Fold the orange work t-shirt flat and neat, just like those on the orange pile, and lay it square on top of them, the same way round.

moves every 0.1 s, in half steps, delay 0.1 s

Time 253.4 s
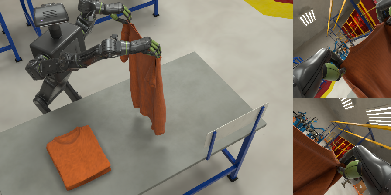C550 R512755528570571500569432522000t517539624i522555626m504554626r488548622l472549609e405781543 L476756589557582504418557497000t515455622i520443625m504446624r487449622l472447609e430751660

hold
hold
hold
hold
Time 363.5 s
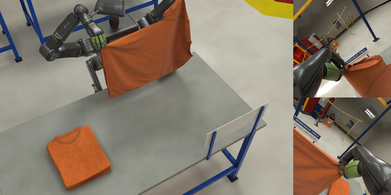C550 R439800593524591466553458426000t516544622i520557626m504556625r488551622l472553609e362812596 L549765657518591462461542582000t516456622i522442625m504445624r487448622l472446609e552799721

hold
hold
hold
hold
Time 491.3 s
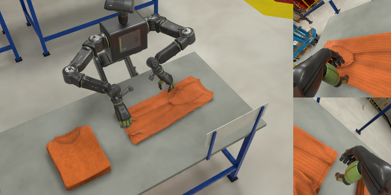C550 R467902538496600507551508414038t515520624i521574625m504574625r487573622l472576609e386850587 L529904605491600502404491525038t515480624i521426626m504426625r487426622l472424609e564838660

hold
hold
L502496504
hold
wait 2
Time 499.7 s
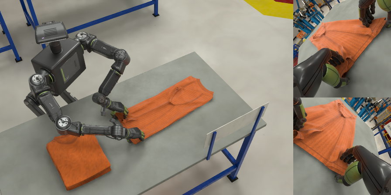C550 R479928523503600501585497553049t515515624i521579625m504579625r488579622l472582609e385871510 L455927565503600500401503485048t515485624i521422626m504422625r487421622l473418609e459851624

hold
Lm500498501
Li500498500
R500500504t500503500i500499500m500499500r500495500l500494500 Lt500496500i500502500m500500501r500506500l500507500
R502500504t501510499i500495500m500498500 L502502504t501489499i500505500m500502500
R502500506t500504500m500495500l500496500 Lt500497500i500501500m500501500
R502500506t500499500i500500501m500500501r500497500l500498500 L502504504t500491499i500506500m500503500r500504500l500503500
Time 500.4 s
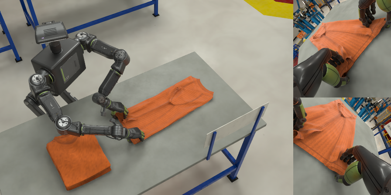C550 R480928523503600501585497553044t515519624i521577625m504578625r488576622l472577609e385871511 L456928565504600500401504485043t515481624i521423625m504423625r487425622l473424609e459851624

R502500504t500506500i500496500m500498500r500497500l500497500 L502504504t499499501m500504501r500502500
R502500504t501517497i500492499m500496499r500497500 L502502504t500499500m500504501
R502502506t502523495i499489498m500494499r500497500l500497500 L502504504t500499501i500505500m500504501r500503500l500503500
R502500504t501518495i499489498m500493499r500496500l500496500 Lt500499500i500501500m501500500r500505500l500504500
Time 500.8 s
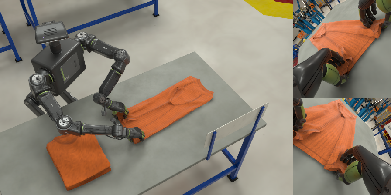C550 R480929524503600502584496553026t516531622i521570625m504573624r488571622l472573609e386871511 L457927565504600500401504485033t515476624i521428626m504428625r487428622l472427609e460851625

R502500502t501511496i500490498m500494499r500495500l500495500 L500504504t501490498i500505499m500501500r500505500l500504500
R502500502t500506498i500492498m500494499r500495500l500495500 L500504504t501481495i500510498m500504499r500504500l500504500
R502500504t500504499i500494499m500495500r500495500l500495500 L502504504t502478493i499512497m500505499
Ri500495499 Li499510497m500505499r500502500l500502500
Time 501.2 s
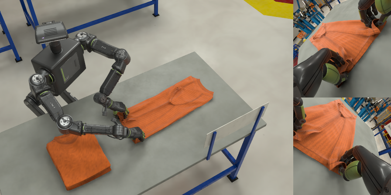C550 R481929525503600502584497553004t517545618i521561623m504566623r488566622l472568609e387871512 L458928566504600500401504485020t516467623i521433625m504431624r487434622l472431609e460851625

R500498504500500500500t500505499i500494499m500497500r500497500l500497500 L500502502t501492497i500507498m500504499r500503500l500503500
R502498504m500497500r500497500l500497500 L500502502i500506499m500504500
R502500506t500506499i500494499m500497500 L500502502t500494498i500506499r500502500l500502500
R502500506t501507498i500493498m500497500r500497500l500497500 L500502504i500507499m500503500r500502500l500502500
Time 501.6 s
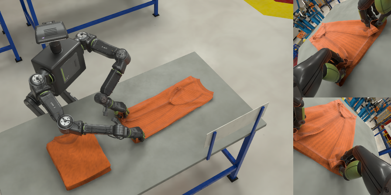C550 R482929525503600502584496553001t517545619i521560624m504562623r488562622l472564609e387871512 L458928566504600500401504485003t517456619i521439623m504436623r487437622l472435609e460851626

R502500506t501508498i500492498m500497500r500497500 L502502504t500492498m500504500r500503500l500502500
R502500506t501509497m500496500r500497500l501497500 Li500508498l500503500
R502500504i499491497m500496499 L502502502t500491497m500504500r500503500
Rt500510496i499490497m500496499r500498500l500498500 Lt500490496i499509497m500504499r500503500l500503500
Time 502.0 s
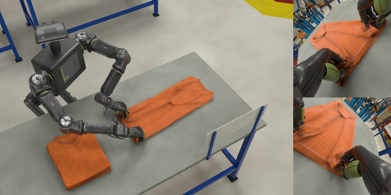C550 R482929525503600502585496553000t517545620i521559624m504559624r488558622l472560609e388871513 L459928566504600500401504485002t517456621i521440624m504438624r487440622l472438609e461851626

Rr500498500 Lm500504499
Rl500499500
Rt501511496i500489497m500496499r500498499l500499500 Lt501489496m501504499
Rl500499500
Rt501512495i499489496r500498500l500498500 Li500510497r500501500
R500502504i499488496m500495499 Lm500504499l500501500
Li500511497
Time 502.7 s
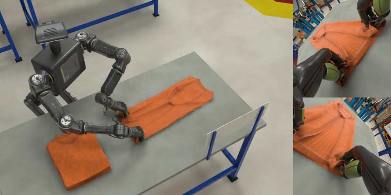C550 R483928526503600502584496553000t517545621i521559625m504558625r488555622l472557609e388871513 L459928566504600500401504485001t517455621i521440625m504440624r487442622l472441609e461851626

Rt501513494m501496498r500499500 Lt500488495r500501500
R500500502m501496498r500499500l500499500 L500502504m500504499r500502500
R500496502 L500500504i500511496m500505499l501501500
R500490504 L500492504
R502478506498500502500 L500482506500498502500i499512496l500501500
R504466506 L503472508500496502500t500487495r500501500l500501500
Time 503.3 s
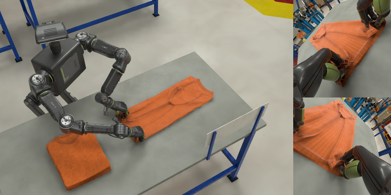C550 R483927526503600502584497553000t517545621i522559626m504557624r488554622l472555609e389870513 L460926566503600500401503485000t517456621i521440625m504442624r487444622l473442609e461850627

R505460508m500496498 L503466508500496502500
R505462508498502502500 L505464508500496502500m500504498l500501500
R507460508 L507464510500496502500t501486494i500514495r500501500l500501500
R509462509 L509464509500496502500
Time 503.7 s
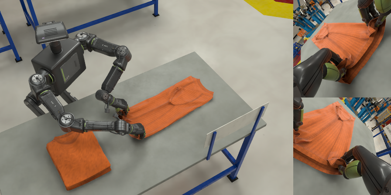C550 R484920527501600500585499553000t517545621i522559626m504557624r488554622l472555609e390866513 L461920567502600500402502482000t517455622i520440626m504442624r487445622l472443609e462846629

R511464509 L511466509498496502500
R509470509498502502500 L509472507498496502500
R505480508e511480507 L505480508
R502488504 L502488506
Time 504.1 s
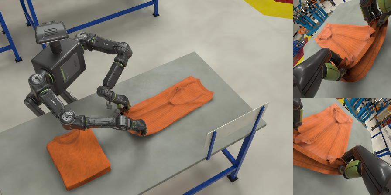C550 R486913528500600500585500552000t517545621i522559626m504557624r488554622l472555609e392862515 L463913568500600500402500479000t517455622i521440626m504442624r487446622l472444609e463842632

hold
R498496502
hold
hold
L498498502
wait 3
